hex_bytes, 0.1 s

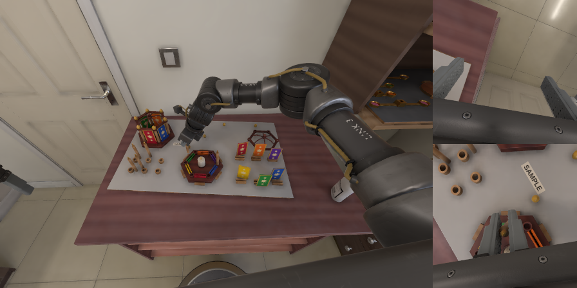R -134 528 475, -42 89 17, 37 -1 93, 11. L -538 395 185, 0 100 0, -99 0 -15, 110. Base. Camera 659, 0 75 66, 100 0 0

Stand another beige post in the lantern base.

72A8907CA800800800FFF800800800800800800000800800800
